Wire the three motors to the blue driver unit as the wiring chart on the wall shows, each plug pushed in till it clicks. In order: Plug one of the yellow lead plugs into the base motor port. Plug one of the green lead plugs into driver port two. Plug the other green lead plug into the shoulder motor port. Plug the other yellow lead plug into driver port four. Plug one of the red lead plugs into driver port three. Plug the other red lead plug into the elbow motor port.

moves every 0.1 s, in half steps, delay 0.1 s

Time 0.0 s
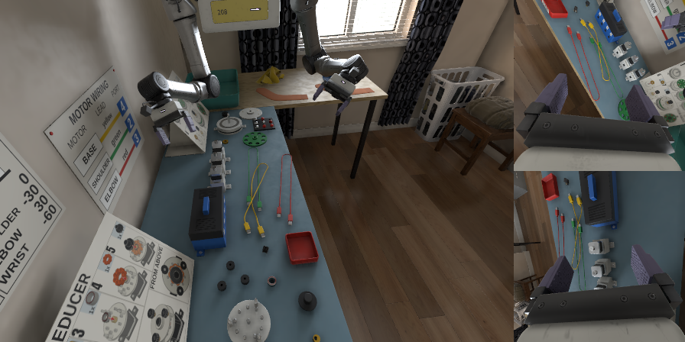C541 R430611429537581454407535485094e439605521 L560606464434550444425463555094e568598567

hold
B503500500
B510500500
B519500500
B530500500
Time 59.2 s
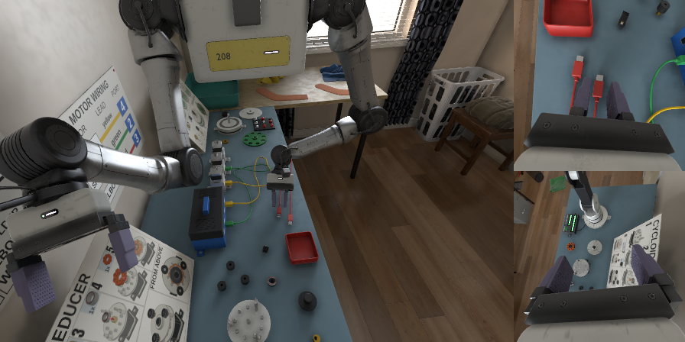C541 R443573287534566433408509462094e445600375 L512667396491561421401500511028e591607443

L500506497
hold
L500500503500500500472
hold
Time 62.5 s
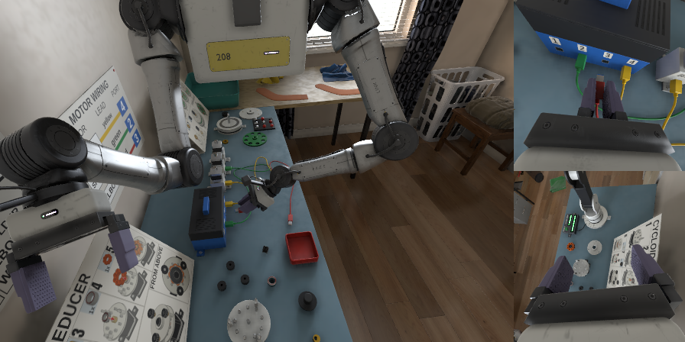C541 R443573287534566433408509462094e445600375 L478663392422561489487501599015e583595387

L476510500
hold
hold
hold
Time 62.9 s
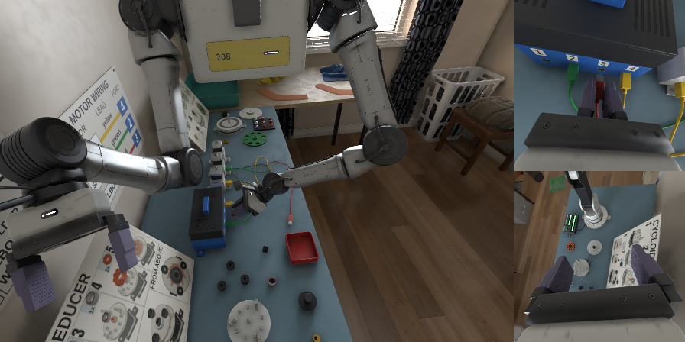C541 R443573287534566433408509462094e445600375 L473665392421561492490500600015e580595386

L493498498
L487498498
L485500497
L483500499
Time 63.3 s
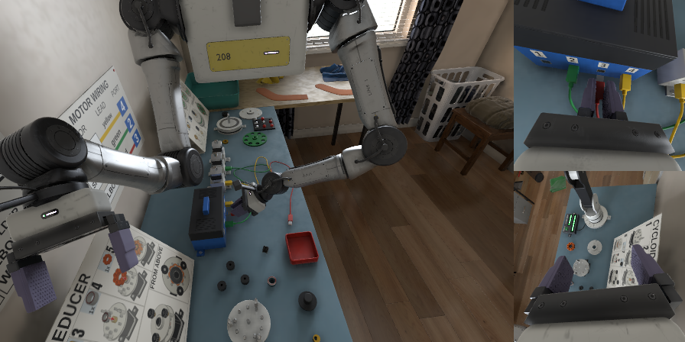C541 R443573287534566433408509462094e445600375 L472665391421561492490500600015e579595385

L483500499
L483500499
L479498497
L473498497
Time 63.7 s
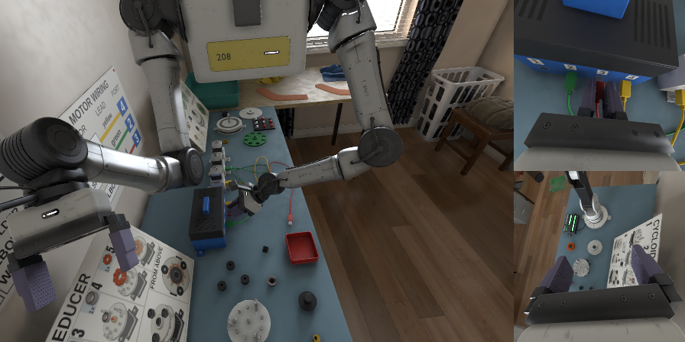C541 R444573287534566433408509462094e445600375 L470665391421561492490500599015e576596384

L473498497
L470500496
L470500496
L479498497
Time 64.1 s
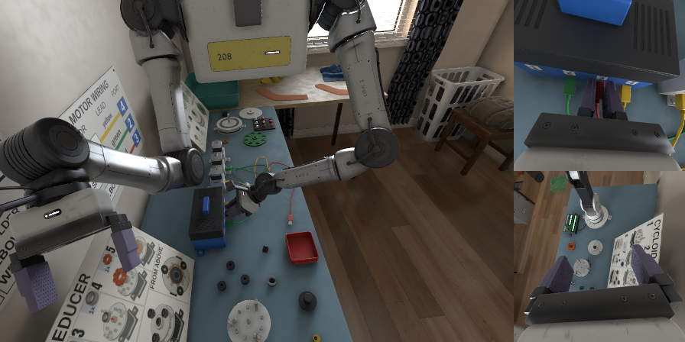C541 R444574287534566433408509462094e445600375 L467665391422562492490500599015e573596383

L486498499
L494498500
L500498500
L506498500
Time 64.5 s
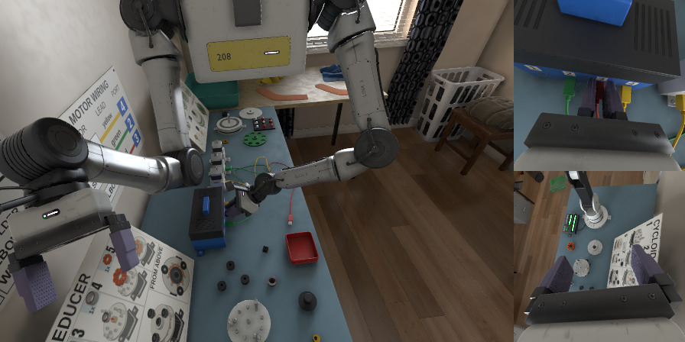C541 R444574287534566433408509462094e445600375 L467665391422562492490500600015e573596383

hold
hold
hold
L506498500500500500513
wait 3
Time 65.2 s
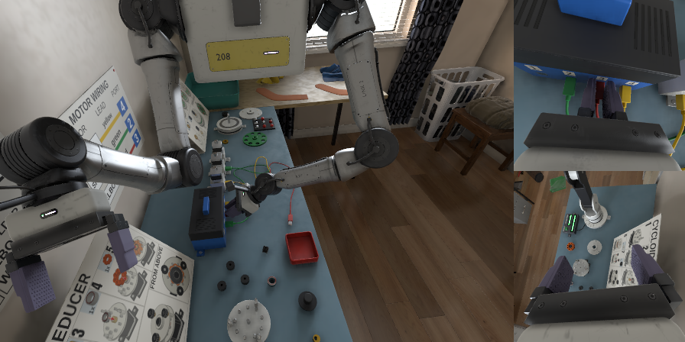C541 R443573287534566433408509462094e445600375 L467665391421561492490501600015e574596384

hold
hold
hold
hold
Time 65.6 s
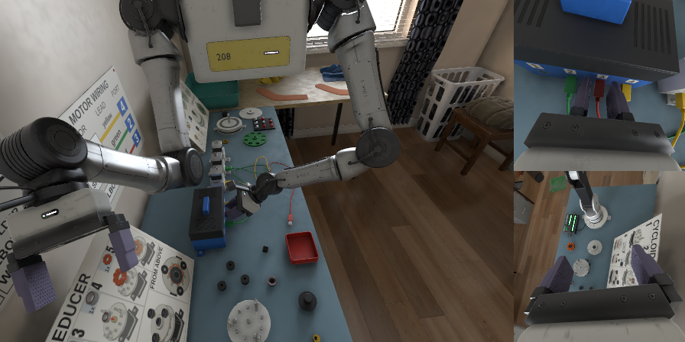C541 R443573287534566433408509462094e445600375 L468665391421561492490501600028e574596384

L510490499500496500500
L524470500500490500500
L538458501500480500500
L548454501500470500500
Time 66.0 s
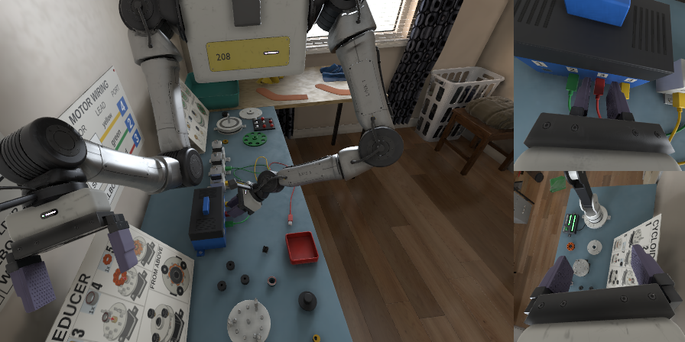C541 R443573287534566433408509462094e445600375 L470662391422561489487501599028e578595384

L551466501501464502500
L550484499501462502500
L547496496500462500500
L546500498500462500500
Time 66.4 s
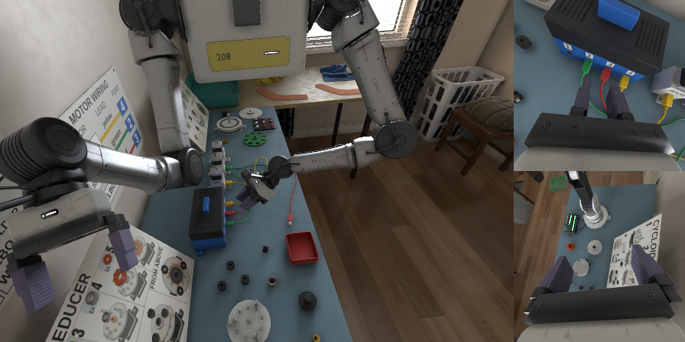C541 R443573287534566433408509462094e445600375 L481655391426561471463500593028e590597396

L546502498500462500500
L550502499498462501500
L550500499497462500500
L550500499499464498500
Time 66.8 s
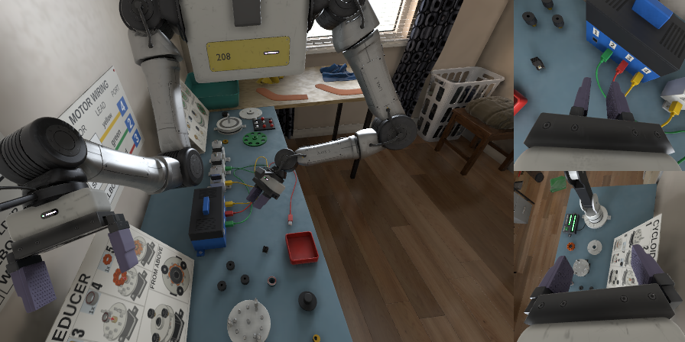C541 R443573287534566433408509462094e445600375 L491655390437561452439500579028e597600411

L547502499500464500500
L548504498500462500500
L548506501500462500500
L548506501500462500500
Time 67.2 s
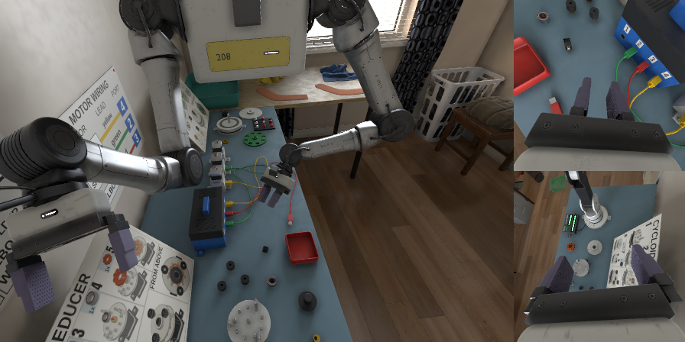C541 R443573287534566433408509462094e445600375 L501655390453561437420500560028e601601423

L550508499500462500500
L550508499499462498500
L548510501499464498500
L547512502500464500500
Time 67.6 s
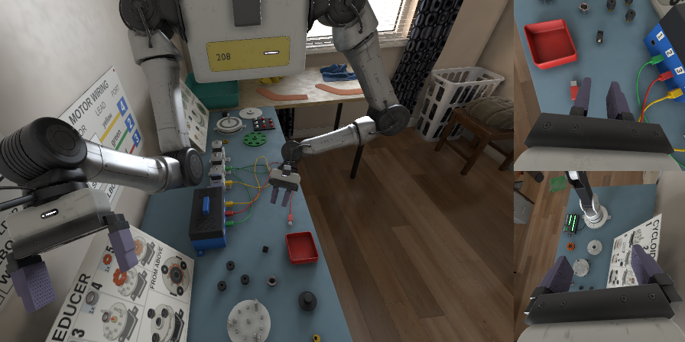C541 R443573287534566433408509462094e445600375 L513657390474561425405500532028e602602434

L544510502500468500500
L533508501500476500500
L518504500500486500500
L507502499
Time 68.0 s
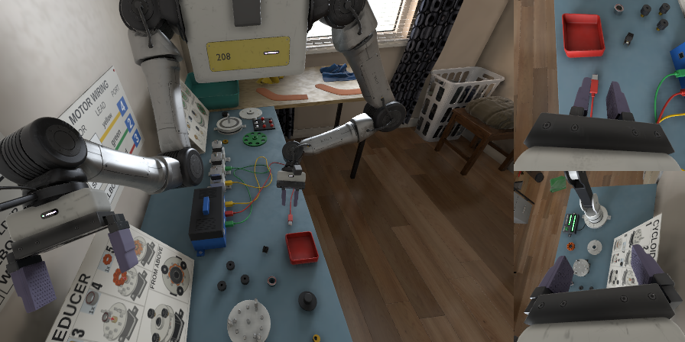C541 R443573287534566433408509462094e445600375 L521659390489561422401500514028e602602438

hold
hold
hold
L499512496
L498526491
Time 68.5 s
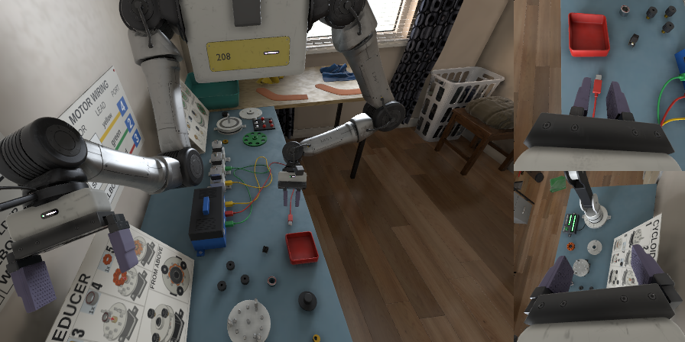C541 R443573287534566433408509462094e445600375 L522659390491561422401500511028e601602439

L497534487
L497534487
L498530489
L501526492
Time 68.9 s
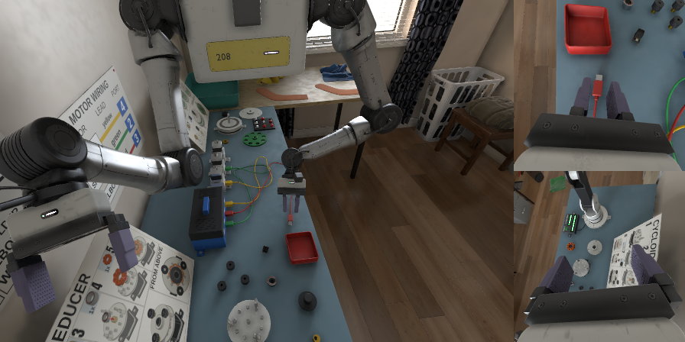C541 R443573287534566433408509462094e445600375 L521666387491561421401500511028e598604437

L500516494
hold
hold
L500498500500502500472
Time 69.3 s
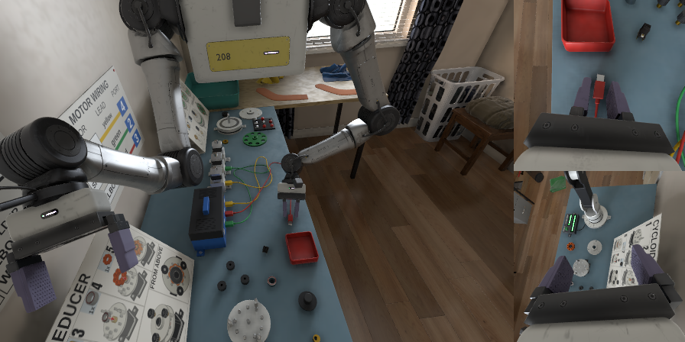C541 R443573287534566433408509462094e445600375 L521669386491561421401500511028e597604437

hold
L500500500
hold
hold
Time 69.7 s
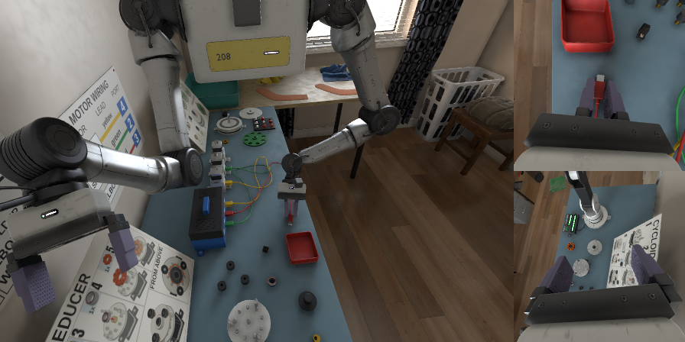C541 R443573287534566433408509462094e445600375 L521669386490561422401500512016e598604437

hold
L498496501
L494480511500508500500
L484460524500518500500
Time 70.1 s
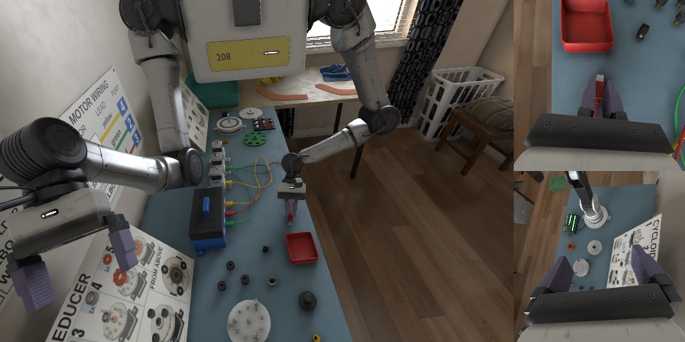C541 R443573287534566433408509462094e445600375 L520667387488561422401500514015e598604437

L473450545500526500500
L463452564500534500500
L452468582500538500500
L447486591500538500500e502498511
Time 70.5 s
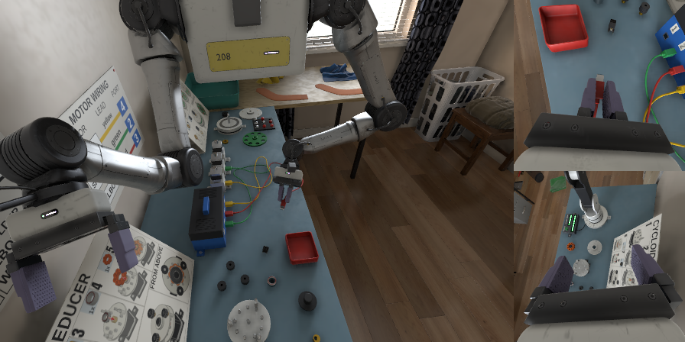C541 R443573287534566433408509462094e445600375 L513658400471562427407500537015e603601439

L443496597498538501500e492504512
L443500599498538501500e488508513
L444502601500538500500
L444500601500538500500
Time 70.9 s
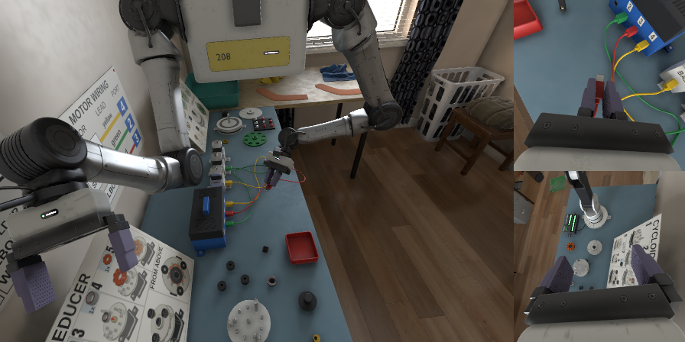C541 R443574287534566433408509462094e445600375 L503658418454561435419500558015e601602441

L445500598500538500500
L445500598501538502500
L444500601503538500500
L444500601502538499500e466516506
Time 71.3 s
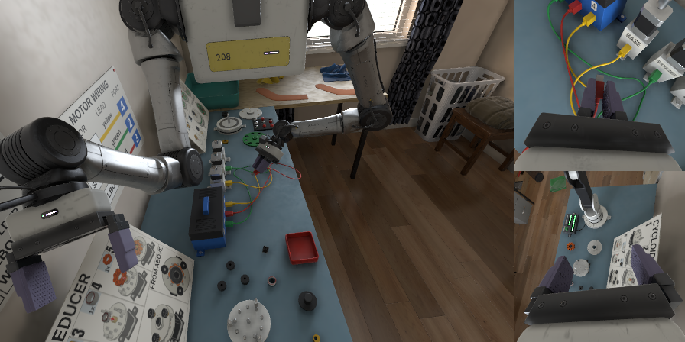C541 R443573287534566433408509462094e445600375 L491658440438561451438500578015e597604445

L447502601500538500500e461518504
L446500600500538500500e460518506
L446502600500538500500e456520507
L448506595500538500500e450520503
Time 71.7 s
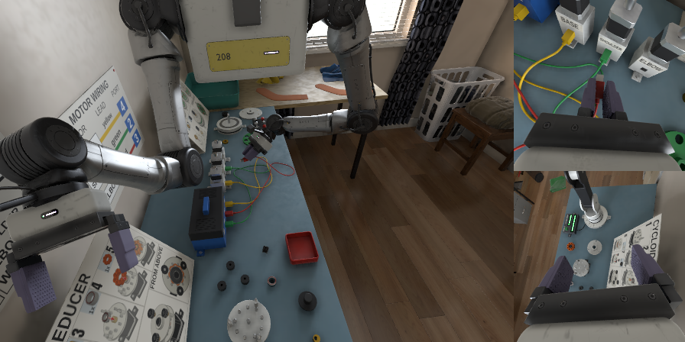C541 R443573287534566433408509462094e445600375 L480658462427561469462501592015e589608447

L449520573503536500500e447520488
L453534546503534500500
L456534517500526500500
L462522501500514500500
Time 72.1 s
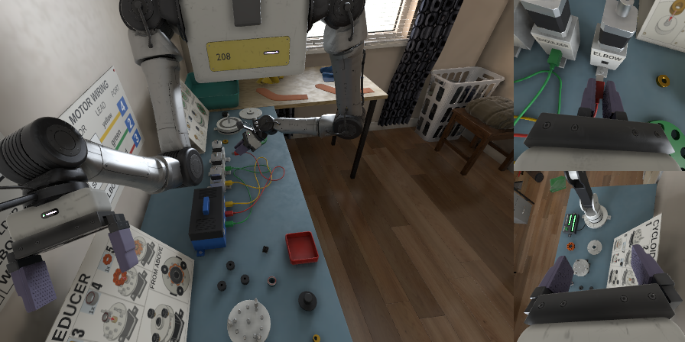C541 R443573287534566433408509462094e445600375 L468663476421561490488500599015e575613444

L477510498502506499500
hold
L502502499
hold
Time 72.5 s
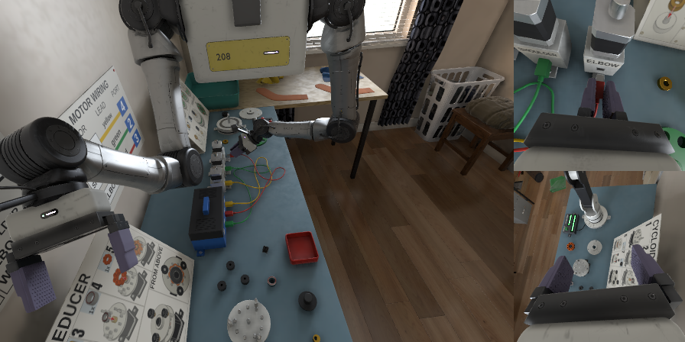C541 R443573287534566433408509462094e445600375 L466665476421561493491500600015e572614443

L499500498
L493500498
L487500498
L485500497
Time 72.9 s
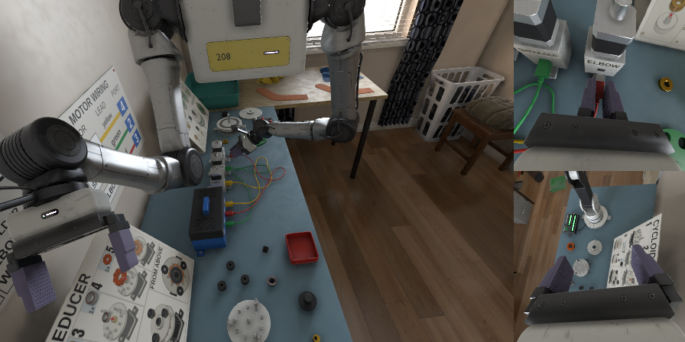C541 R443573287534566433408509462094e445600375 L465665475421561493491500600015e571614443

L485500497
L483500499
L482500497
L479500497
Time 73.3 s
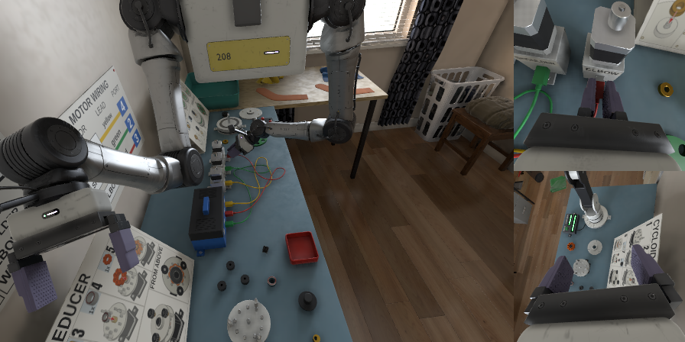C541 R444574287534566433408509462094e445600375 L462665475421561493491500600015e568615443

L476500497
L475500495
L469500495
hold
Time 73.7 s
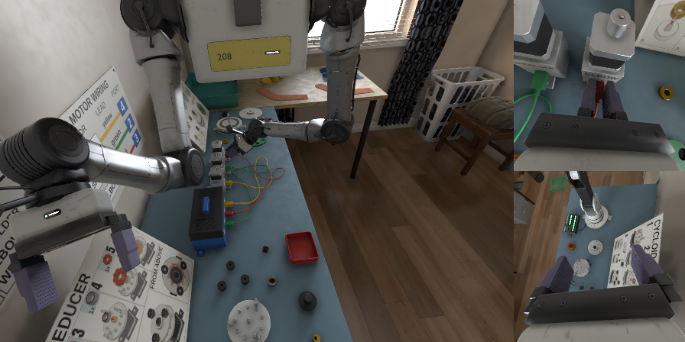C541 R444574287534566433408509462094e445600375 L460665475422562493491500600015e566615443

hold
L486500496
L495500497
L502500499
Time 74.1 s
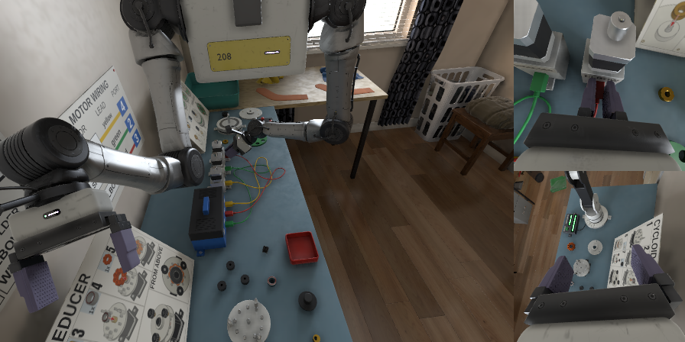C541 R444574287534566433408509462094e445600375 L460665475422562493491500600015e566615443

L506500500
hold
hold
L507498499500500500513
hold
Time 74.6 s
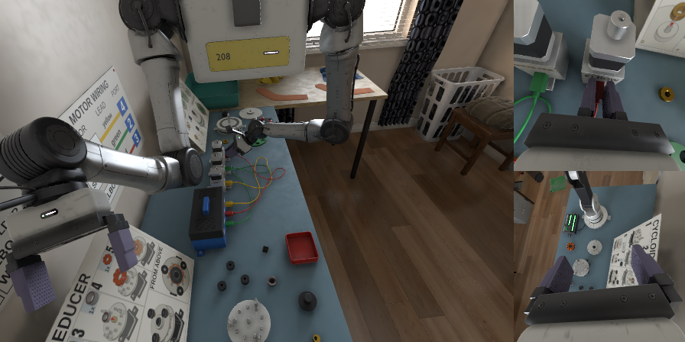C541 R443573287534566433408509462094e445600375 L460665475421561493491500600015e567615443

hold
hold
hold
hold
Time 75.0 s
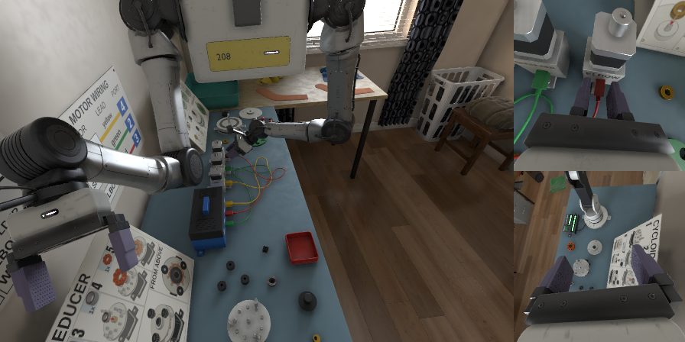C541 R444573287534566433408509462094e445600375 L461665475421561493491500600028e567615443

L501498502
L514482501
L528460505
L544436505
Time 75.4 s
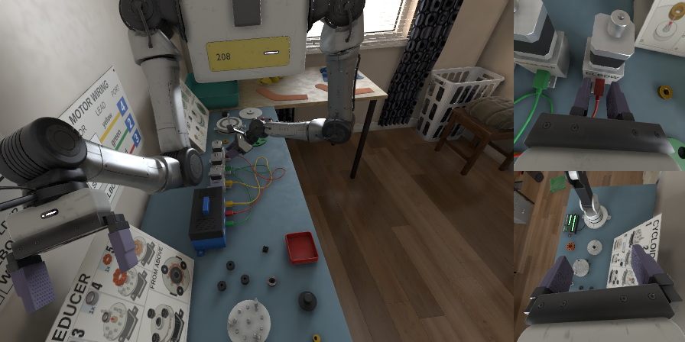C541 R443573287534566433408509462094e445600375 L461663475421561493491500600028e569615442

L555420505500500500532
L559412504
L558412506
L556412507
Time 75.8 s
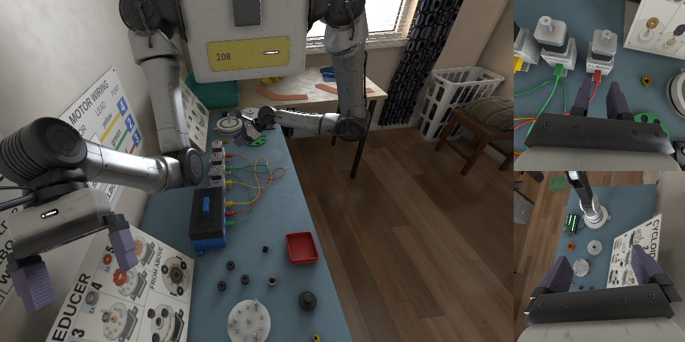C541 R443573287534566433408509462094e445600375 L472647476421561493491500600028e581611441

L553416507
L544434505
L528454502
L514478501
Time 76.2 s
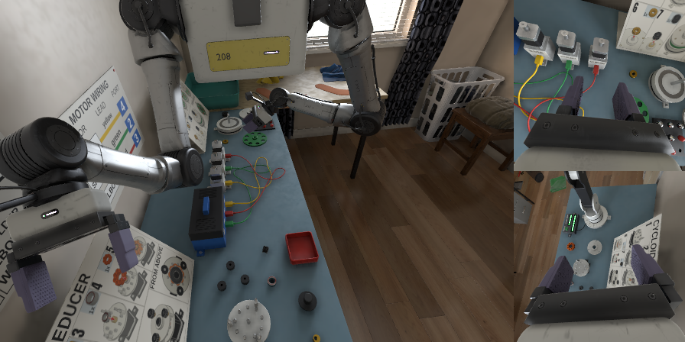C541 R444573287534566433408509462094e445600375 L484630477421561493491499600054e592607442

hold
L500500500
hold
hold
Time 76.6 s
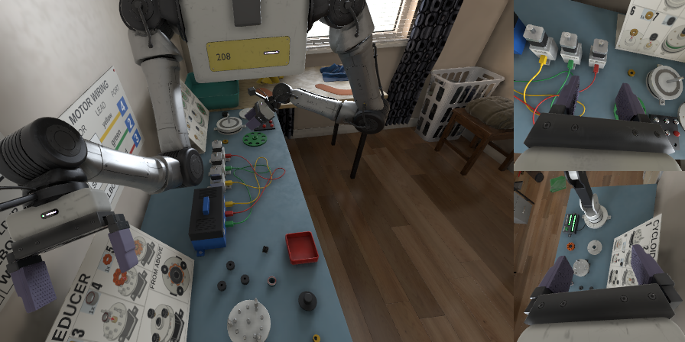C541 R443573287534566433408509462094e445600375 L485627477421561493491500600060e594606443

hold
hold
hold
hold
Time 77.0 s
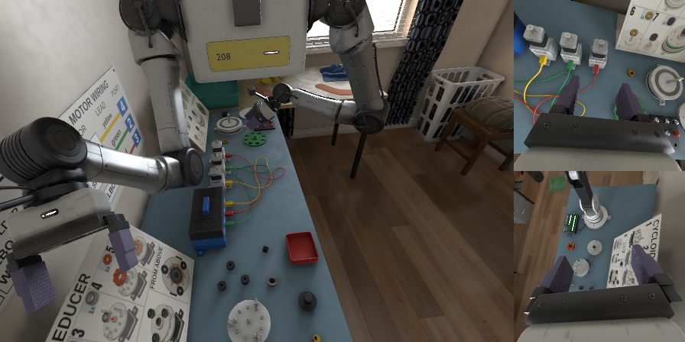C541 R443573287534566433408509462094e445600375 L485627477421561493491500600060e594606443

hold
hold
hold
hold
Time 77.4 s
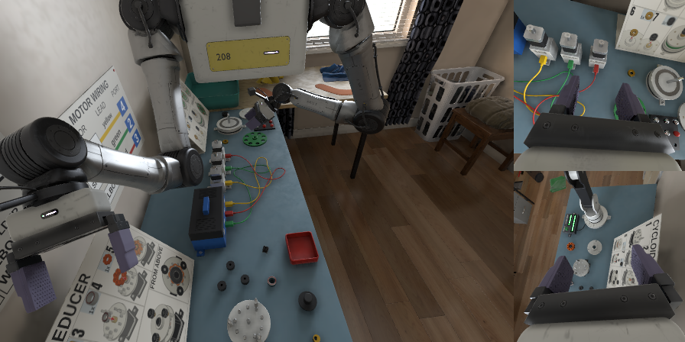C541 R443573287534566433408509462094e445600375 L485627477421561493491500600060e594606443

done
